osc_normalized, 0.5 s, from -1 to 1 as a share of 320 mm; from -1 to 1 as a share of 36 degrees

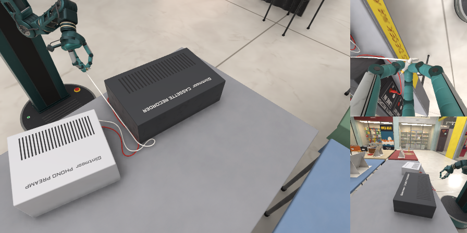R 482 79 884, 39 0 -92, -55 80 -23, 5, tips 0 -18 152, 6 4 148, -6 4 149. Base. Camera 1281 -255 1563, -38 48 -79, 73 68 6

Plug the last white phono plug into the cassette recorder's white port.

[-0.124, 0.006, -0.003, -0.028, -0.034, 0.056, 0.59, 0.000, 0.000, 0.000, 0.000, 0.000, 0.000, 0.000, 0.000, 0.000, 0.000, 0.000, 0.000]
